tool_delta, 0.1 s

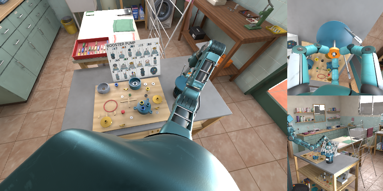R 294 510 478, 1 100 0, -2 0 -100, 29, tips 0 -26 136, 18 10 135, -19 11 135. Base. Head 34 57. Camera 737, 0 84 54, 100 0 0

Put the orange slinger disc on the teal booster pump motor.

R500500500500500500485t500501500i496499499m504499498 B500500500
